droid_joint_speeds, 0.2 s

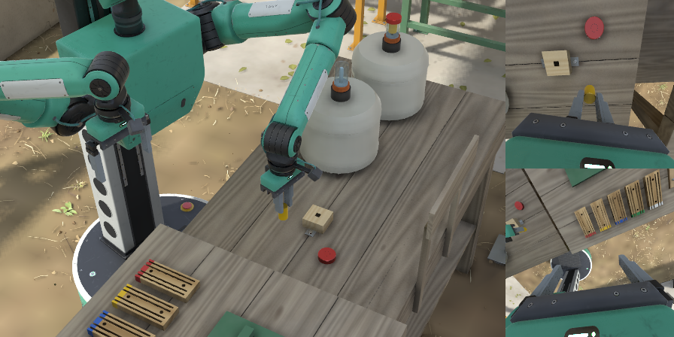R joints -14 131 39 103 -46 97 -145, 463 -348 440, 0 0 -100, 0 -100 0, 110. L joints 112 16 -119 98 -71 66 -107, 559 20 111, 0 0 -100, 1 -100 0, 23. Torso joints 488. Camera 1512 -997 1455, -54 52 -66, 72 69 -4

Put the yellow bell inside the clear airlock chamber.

[0.00, 0.00, 0.00, 0.01, -0.01, -0.01, 0.00, 0.00, 0.30, 0.13, 0.18, 0.04, 0.28, 0.30, -0.12, 0.84, 0.005]
